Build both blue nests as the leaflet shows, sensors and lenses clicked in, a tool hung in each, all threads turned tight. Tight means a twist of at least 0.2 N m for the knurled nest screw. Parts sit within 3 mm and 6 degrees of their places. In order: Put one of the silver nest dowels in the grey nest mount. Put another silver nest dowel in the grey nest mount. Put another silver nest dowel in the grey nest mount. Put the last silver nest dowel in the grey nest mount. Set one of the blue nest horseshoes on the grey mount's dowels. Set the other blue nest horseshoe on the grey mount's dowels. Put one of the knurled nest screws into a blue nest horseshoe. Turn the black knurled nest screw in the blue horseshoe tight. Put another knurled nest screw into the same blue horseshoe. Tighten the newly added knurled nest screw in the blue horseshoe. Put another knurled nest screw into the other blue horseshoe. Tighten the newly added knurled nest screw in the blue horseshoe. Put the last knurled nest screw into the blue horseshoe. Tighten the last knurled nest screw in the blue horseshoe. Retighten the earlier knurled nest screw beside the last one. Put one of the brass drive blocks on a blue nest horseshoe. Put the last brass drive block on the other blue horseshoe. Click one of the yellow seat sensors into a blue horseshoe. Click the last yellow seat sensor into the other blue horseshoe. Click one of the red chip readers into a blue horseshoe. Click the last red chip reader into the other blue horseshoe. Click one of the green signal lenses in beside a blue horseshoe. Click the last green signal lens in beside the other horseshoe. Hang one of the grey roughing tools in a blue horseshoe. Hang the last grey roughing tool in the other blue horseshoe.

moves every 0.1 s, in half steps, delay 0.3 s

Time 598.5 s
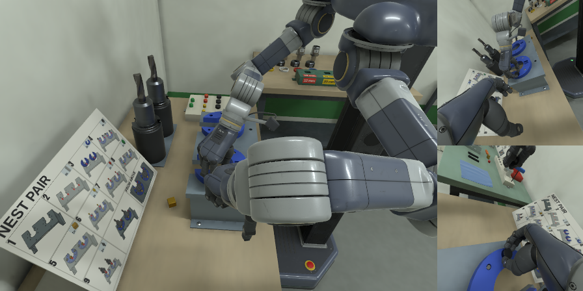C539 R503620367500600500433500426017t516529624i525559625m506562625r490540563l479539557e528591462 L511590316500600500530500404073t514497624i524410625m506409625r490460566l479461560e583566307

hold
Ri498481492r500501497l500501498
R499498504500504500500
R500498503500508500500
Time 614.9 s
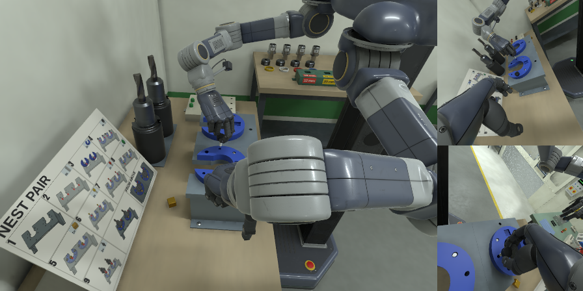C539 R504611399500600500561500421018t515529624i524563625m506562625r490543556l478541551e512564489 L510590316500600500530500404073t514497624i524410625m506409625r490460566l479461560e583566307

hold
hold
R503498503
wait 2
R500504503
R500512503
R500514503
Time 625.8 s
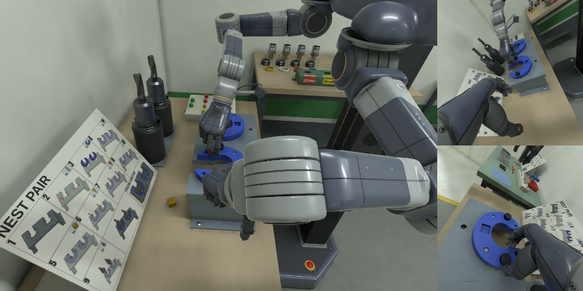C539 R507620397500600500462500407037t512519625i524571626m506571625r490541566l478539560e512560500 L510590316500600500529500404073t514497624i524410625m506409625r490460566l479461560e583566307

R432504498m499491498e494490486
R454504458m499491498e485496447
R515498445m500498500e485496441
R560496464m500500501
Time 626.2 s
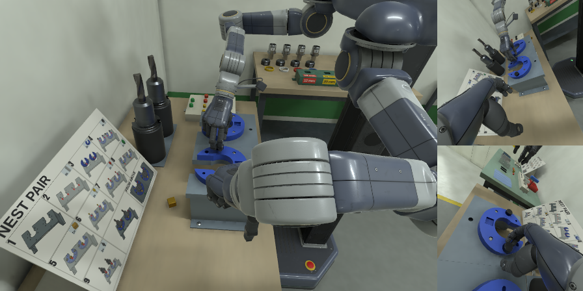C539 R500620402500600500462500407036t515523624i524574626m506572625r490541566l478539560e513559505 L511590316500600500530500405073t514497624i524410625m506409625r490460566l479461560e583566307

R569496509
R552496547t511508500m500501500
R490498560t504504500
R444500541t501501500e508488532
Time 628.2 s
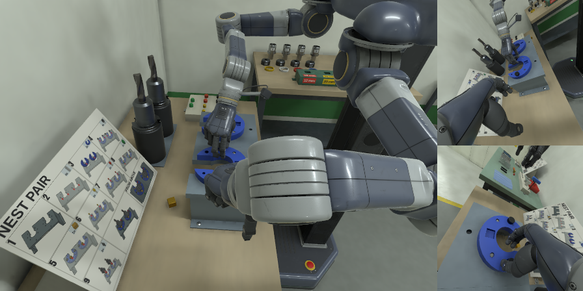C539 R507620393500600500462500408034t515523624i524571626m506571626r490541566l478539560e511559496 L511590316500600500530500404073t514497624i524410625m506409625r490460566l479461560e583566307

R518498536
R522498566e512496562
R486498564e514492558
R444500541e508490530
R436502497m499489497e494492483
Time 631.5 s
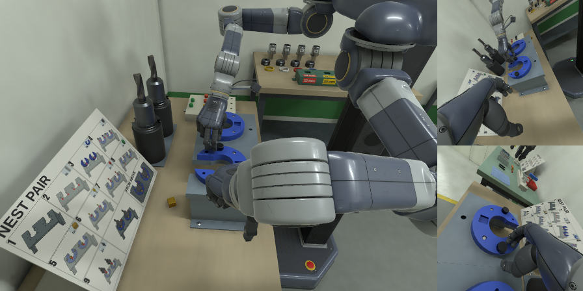C539 R499620401500600500462500407035t515523624i524572625m506572625r490541566l478539560e513555505 L511590316500600500530500404073t514497624i524410625m506409625r490460566l479461560e583566307

R553496549t511505501m500501500e511498546
R490500560e512492554
R447500543t501501500
R456504508m498490498
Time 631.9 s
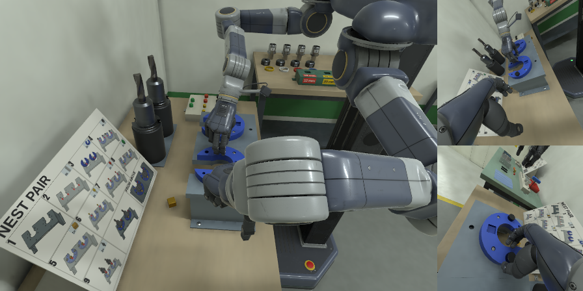C539 R508620398500600500462500408036t513521624i523571625m506571625r490541566l478539560e511555499 L510590316500600500530500404073t514497624i524410625m506409625r490460566l479461560e583566308

R484502479m499488498
R509500476i498493499m500497499
Rm500501500
Ri500500501
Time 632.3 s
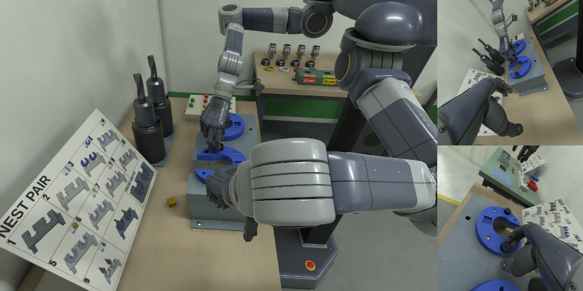C539 R503620402500600500462500407036t516523624i524575625m506572625r490541566l478539560e513554505 L511590316500600500530500405073t514497624i524410625m506409625r490460566l479461560e583566307

Ri501501500
hold
hold
R500500500
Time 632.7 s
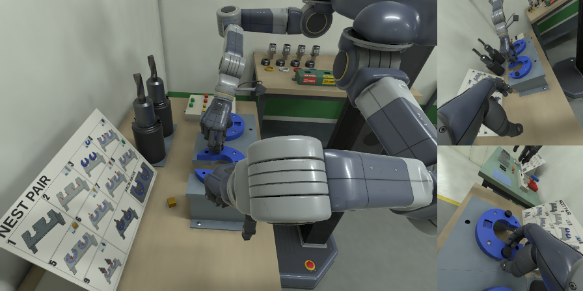C539 R504620400500600500462500408034t516523624i523571626m506571625r490541566l478539560e512555502 L511590316500600500530500404073t514497624i524410625m506409625r490460566l479461560e583566307

hold
hold
hold
R501498501t499505500i500496500m500495500
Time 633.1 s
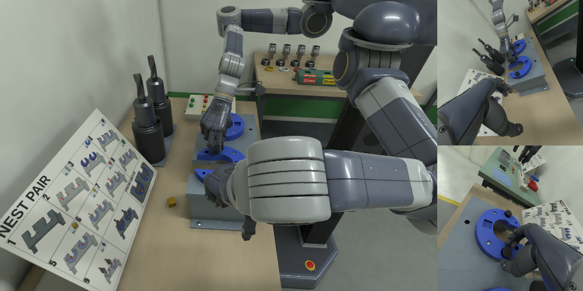C539 R504620399500600500462500408034t516523624i524571625m506571625r490541566l478539560e512555502 L510590316500600500530500404073t514497624i524410625m506409625r490460566l479461560e583566307

R501498499
Rt500505500
Rt501500500i500496500m500495500
R501500501t500500499
Rt500500499i500496500m500495500
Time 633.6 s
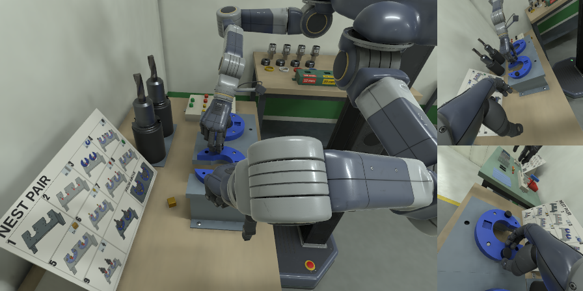C539 R504620399500600500462500408027t515526625i524568625m506567625r490541566l478539560e512555501 L510590316500600500530500404073t514497624i524410625m506409625r490460566l479461560e583566307

Ri500496500m500495500
Rt500499500m500495500
R501498501500504500500i500496500m501500500
R503498503500510500500i499496500
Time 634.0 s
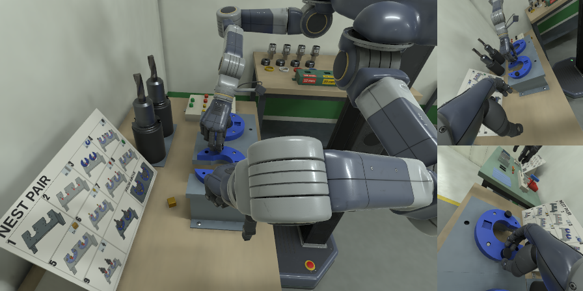C539 R504620399500600500462500408023t515525624i524563625m506562625r490541566l478539560e512555501 L511590316500600500530500404073t514497624i524410625m506409625r490460566l479461560e583566307

R503498503500516500500t501507499i499498499m500496498r500500499e498498493
R503498503500520500500t502522494i498491496m499488495r500500497l501501498
R503500503501520501500t504534487i497485493m498482491
R501498501500520500500t503528490i498486495m499485493r500500497l501500497
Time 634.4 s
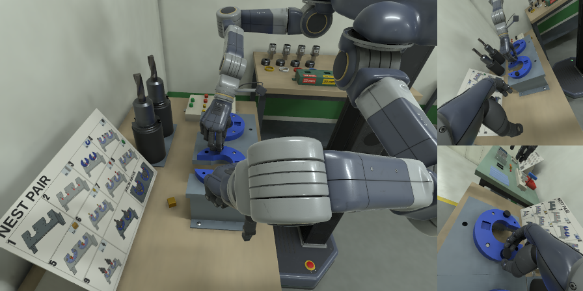C539 R504620399500600500457500410023t515524624i524561626m507562626r490541566l478539560e512555501 L510590316500600500530500404073t514497624i524410625m506409625r490460566l479461560e583566307

R501498501499516501500t504525492i498488496r500500497l501500497
R501498501499512501500t505527491i498487496r500500497
Rt505526491i497488496r500500497l500500498
R503498500500502500500t505527490m499485493r500500497l500500498
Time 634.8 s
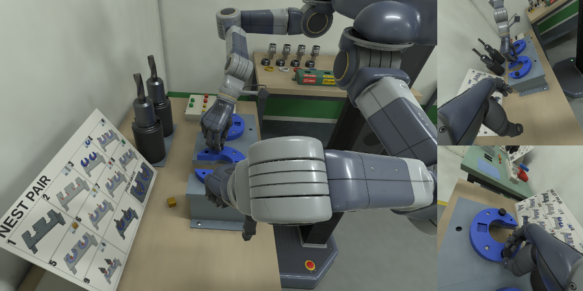C539 R504620399500600500444500417017t514528624i524560624m505559625r490540563l479539557e512556499 L511590316500600500530500404073t514497624i524410625m506409625r490460566l479461560e583566307

Rt506531488i497486494m499483492l500500498
Rt507534486i497484493m499482491r500501497l500501498
Rt507536484i497483493m499481490l500501498
R504500501500502500500
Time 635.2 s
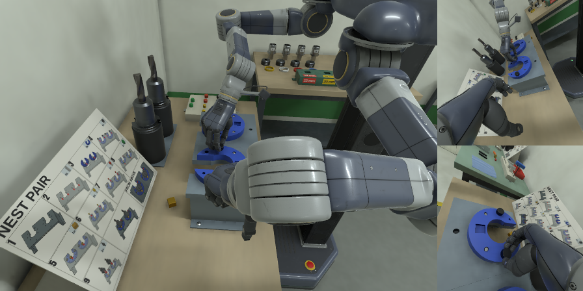C539 R504620399500600500440500420017t513528624i524560625m506559625r490540559l479539554e512557499 L510590316500600500530500404073t514497624i524410625m506409625r490460566l479461560e583566307

R504500501500506500500r500501499l500501499
R503498500500510500500
R501498501500512500500t507532487i495485494m499482491r499501499l500501499e497494489
R501498501500514500500t509535484i495484493m499480489r499501499
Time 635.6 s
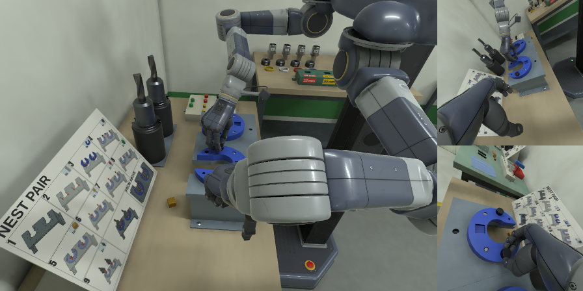C539 R504620399500600500439500421017t513528624i525559625m506560625r490541557l479541552e512557498 L511590316500600500530500404073t514497624i524410625m506409625r490460566l479461560e583566307

R501498501500514500500
R501498501500514500500t510536484r500501499
R501498501500514500500
R501498501500514500500
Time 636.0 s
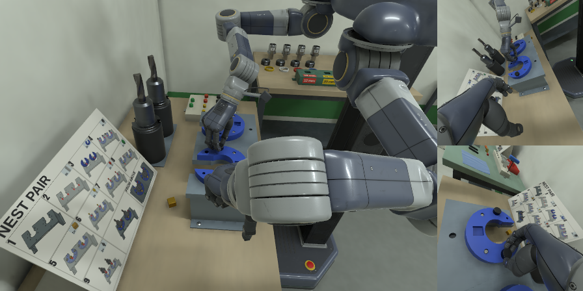C539 R504620399500600500432500426017t512528623i523559625m505560625r490542556l478542551e511557497 L511590316500600500530500404073t514497624i524410625m506409625r490460566l479461560e583566307

R501498501500514500500
R501498501500514500500
R501498501500514500500
R501498501500514500500
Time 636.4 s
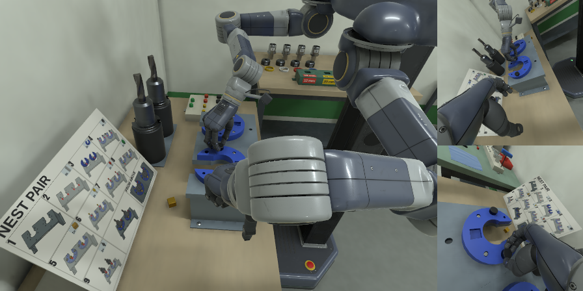C539 R504620399500600500424500434016t511528623i523559625m505559625r490543556l478542551e511558494 L511590316500600500530500404073t514497624i524410625m506409625r490460566l479461560e583566307

R501498501501514501500t513536484i497483493
R500498503501514501500
R500498503500514500500
R501498501500516500500
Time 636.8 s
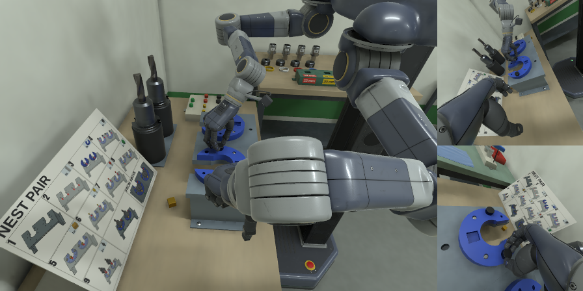C539 R504620399500600500418500442016t510528623i523559625m505560625r490543556l478542551e511559492 L510590316500600500530500404073t514497624i524410625m506409625r490460566l479461560e583566307

R501498501500516500500
R501498501500514500500e498496484
R501498501500514500500
R501498501500516500500t515536484
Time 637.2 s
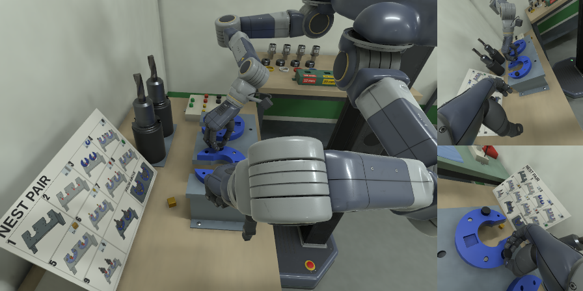C539 R504620399500600500413500451016t510528623i523559625m505559625r490543556l478542551e511560490 L511590316500600500530500404073t514497624i524410625m506409625r490460566l479461560e583566307

R501498501500516500500
R501498501500514500500
R501498501500514500500
R503498503500516500500t517537483
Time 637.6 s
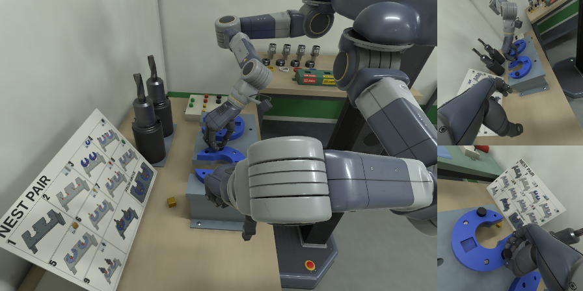C539 R504620399500600500408500460016t510528623i523559625m505560625r490543556l478542551e511560487 L511590316500600500530500404073t514497624i524410625m506409625r490460566l479461560e583566307

R503498503500516500500
R501498501500512500500
R501498501500510500500
hold
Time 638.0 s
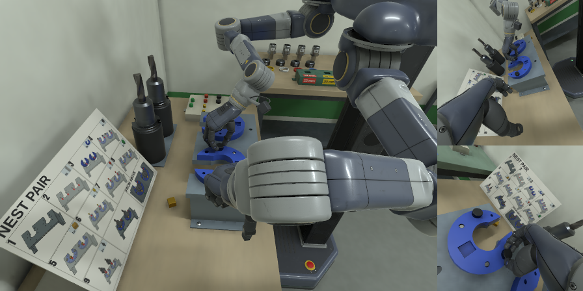C539 R504620399500600500405500469016t509528623i523559625m505560625r490543556l478542551e511561484 L510590316500600500530500404073t514497624i524410625m506409625r490460566l479461560e583566307

Rt519537483
hold
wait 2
Rt520537482i497483492
R503498503
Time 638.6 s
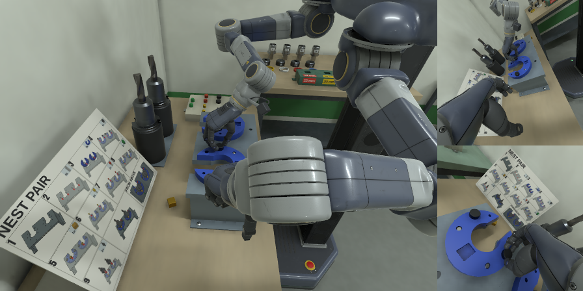C539 R504620399500600500404500472016t510528623i524558624m505560625r490543556l478542551e511562483 L510590316500600500530500404073t514497624i524410625m506409625r490460566l479461560e583566307

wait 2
Rt514529490i497487495m500484492
Rt506510498i498495499m500494498
Rt500499500i500501500m500501500
Rt500498500i500502500m501502500
Rt501497500i500503500m500503500
Rt501496500i500504500m500504500
Rt504490500i500514500m500514499r500498504l500499504
Ri499514500m501514499r500499504l500499503
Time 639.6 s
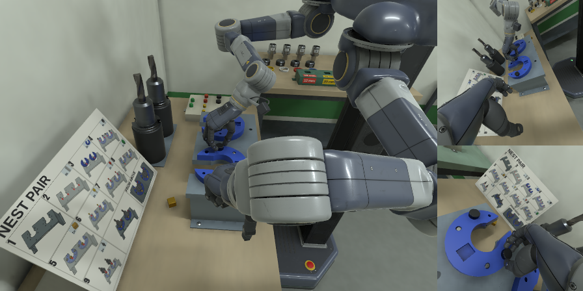C539 R504620399500600500404500473021t509526623i525561625m505562626r490543556l478542551e511562483 L510590316500600500530500404073t514497624i524410625m506409625r490460566l479461560e583566307

Rt504495501m502510500r500498507l501498506
Rl500499503
Rr500500504l500500503
Rr500500502l500500502
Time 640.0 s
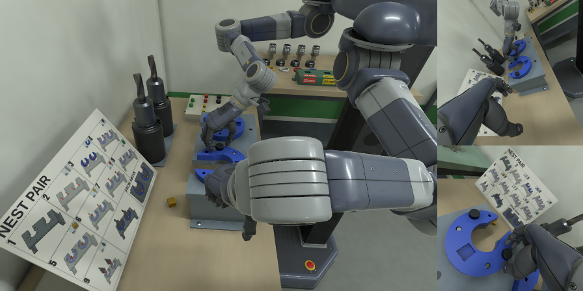C539 R504620399500600500404500473043t513517624i524574625m505575625r490541559l478541554e511562483 L511590316500600500530500404073t514497624i524410625m506409625r490460566l479461560e583566307

Rt501500500r500500502
hold
Rr500500502l501500501
hold
hold
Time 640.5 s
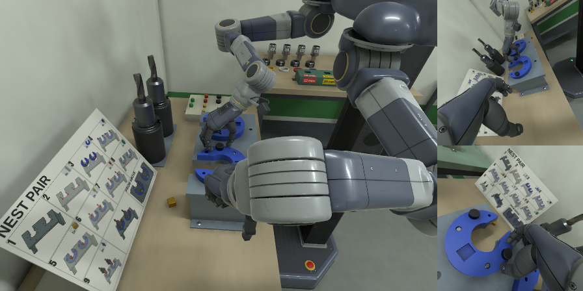C539 R504620399500600500404500473045t515517624i524576625m506577626r490541565l478539558e511562483 L511590316500600500530500404073t514497624i524410625m506409625r490460566l479461560e583566307

R501486501t500496500i500504500m500504500
R503474506500498500500e497480500
R503464525500488500500m500503500
R505464549500476500500
R504476576500468500500
R502492596500464500500e525486630
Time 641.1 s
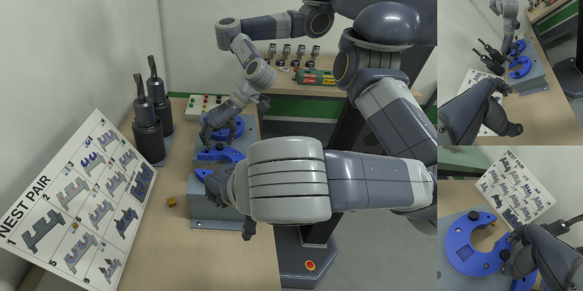C539 R504616400500600500404500472051t515514624i524580625m506580626r490541566l479540559e511558486 L510590316500600500530500404073t514497624i524410625m506409625r490460566l479461560e583566307

R502500605500462500500e541478639
R503500603500462500500
R505498602500462500500
R505498602501462499500e583466619
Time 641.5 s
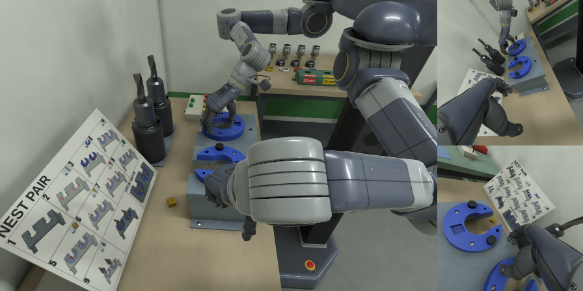C539 R504612417499600500414499449052t515513624i524580625m506580626r490541566l479540559e516554514 L510590316500600500530500404073t514497624i524410625m506409625r490460566l479461560e583566307

R503500603501464499500e587454600
R503500603501464499500e592450583 Le497498500
R502500599500464500500e590460568
R502500596500466500500
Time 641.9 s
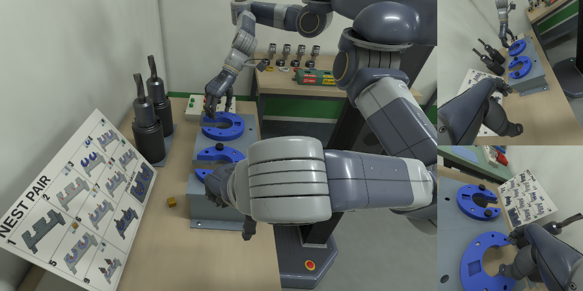C539 R504612440500600500433500426052t515513624i524580625m506580626r490541566l479540559e533547540 L511590316500600500530500404073t514497624i524410625m506409625r490460566l479461560e583566307

R500500598500464500500
R500500600500462500500
R505500602500462500500
R506500600500460500500e553536515
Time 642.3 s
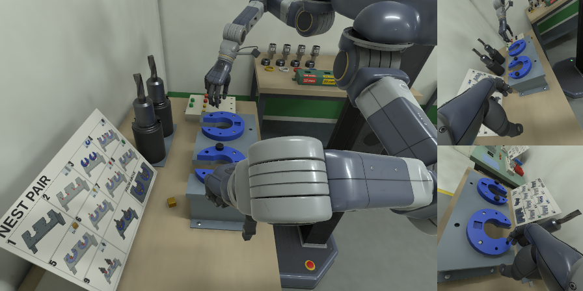C539 R504612462500600501454500411052t515513624i524580625m506580626r490541566l479540559e554544553 L511590316500600500530500404073t514497624i524410625m506409625r490460566l479461560e583566307

R505500602500460497500e538526509
R505500602501460499500e520518502
R503508600501458499500e510514501
R503520598501456499500e490516496
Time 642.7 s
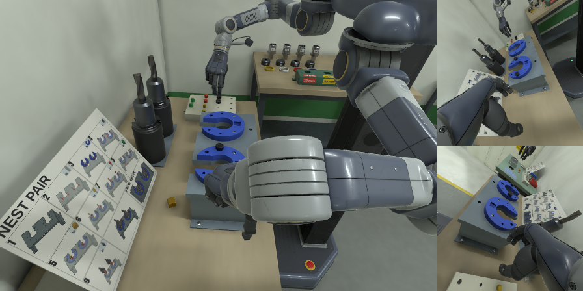C539 R504612484499600500481499402052t515513624i524580625m506580626r490541566l479540559e568553558 L511590316500600500530500404073t514497624i524410625m506409625r490460566l479461560e583566307

R503536592501452499500e479516493
R503552583501448499500e466518489
R503570566503448500500e456522485
R502584549504450499500
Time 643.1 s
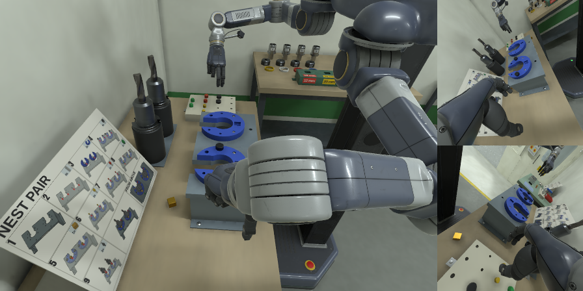C539 R504615506499600499513499401052t515513624i524580625m506580626r490541566l479540559e568556558 L511590316500600500530500404073t514497624i524410625m506409625r490460566l479461560e583566307

R503588531504454499500
R503584514503462500500
R503564506501476499500e469522481
R503538503501490499500
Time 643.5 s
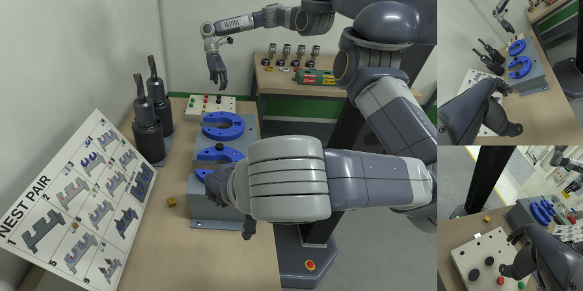C539 R504629519499600499544499410052t515513624i524580625m506580626r490541566l479540559e561561555 L511590316500600500530500404073t514497624i524410625m506409625r490460566l479461560e583566307

R503518500
hold
hold
hold
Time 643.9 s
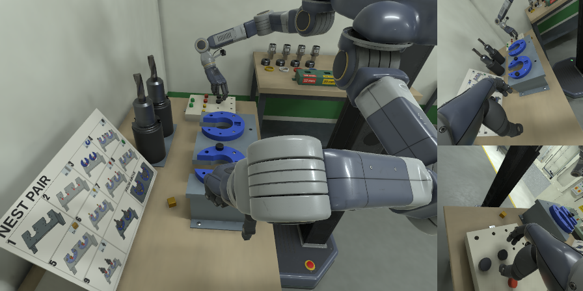C539 R504644521501600499561499421052t515513624i524580625m506580626r490541566l479540559e555567551 L510590316500600500530500404073t514497624i524410625m506409625r490460566l479461560e583566307

hold
R501500501
hold
hold
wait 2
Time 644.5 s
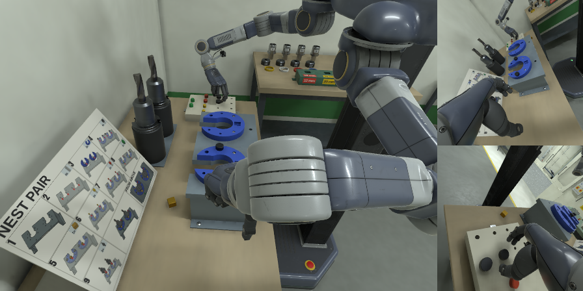C539 R505644521500600500561500421052t515513624i524580625m506580626r490541566l479540559e555567551 L511590316500600500530500404073t514497624i524410625m506409625r490460566l479461560e583566307

hold
R501500499
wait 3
R500508500t500506500i500495500m500495500
R500516500
R500518500i500495500m500495500
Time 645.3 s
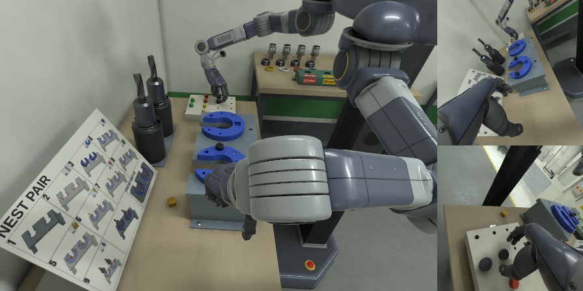C539 R504644521500600500561500421052t515513624i524580625m506580626r490541566l479540559e555567551 L511590316500600500530500404073t514497624i524410625m506409625r490460566l479461560e583566307

R499518501t500504500i500496500m500494500
Rt500504500i500496500m500495500
Rt500504500i500496500m500494500
Rt500504500i500496500m500494500
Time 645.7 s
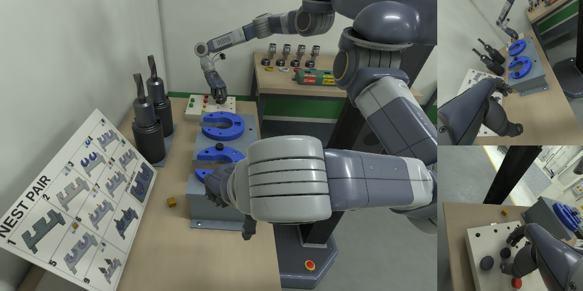C539 R504648521500600500561500420041t515519625i524574625m506574626r490541566l479540559e554569549 L510590316500600500530500404073t514497624i524410625m506409625r490460566l479461560e583566307

Rt500504500i500496500m500494500
Rt500505500i500496501m500494500
Rt500505500i500496501m500494500
Rt500505500i500495500m500494500
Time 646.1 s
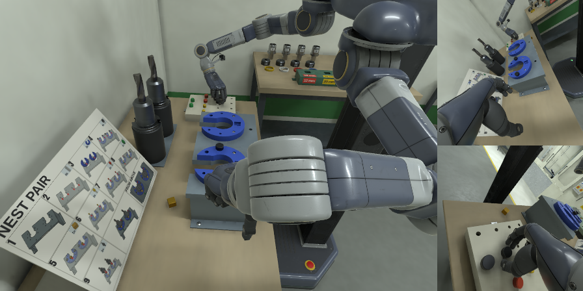C539 R504649521500600500561500421029t515524625i524569625m506567626r490541566l479540559e553570549 L511590316500600500530500404073t514497624i524410625m506409625r490460566l479461560e583566307

Rt500505500i500493500m500499500
Rt500500499i500493499m500500499
Rt500505498i500497499m500496498
Rt501513497i499495498m500492497r500500498l500500499
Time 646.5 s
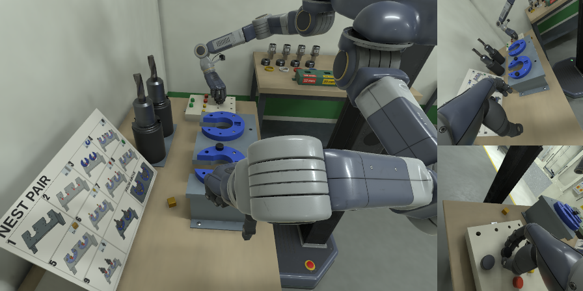C539 R504648521500600500561500421021t515527625i524564626m506562626r490541566l479540559e553569549 L511590316500600500530500404073t514497624i524410625m506409625r490460566l479461560e583566307

Rt501517496i498494498m499491497r500500497l500500497
hold
Ri499493498r500500497
Rm500492497r500500497l501501498
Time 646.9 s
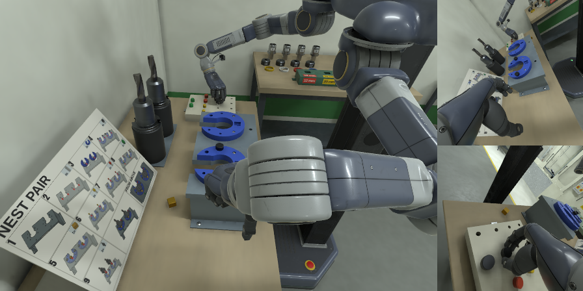C539 R504649521500600500561500421019t515528624i524563626m507561625r490541565l479540559e553570549 L511590316500600500530500404073t514497624i524410625m506409625r490460566l479461560e583566307

R501488499l501501498
R501470499r500500497l501501498
R503442500l500500498e504466513
R501418499e507456515
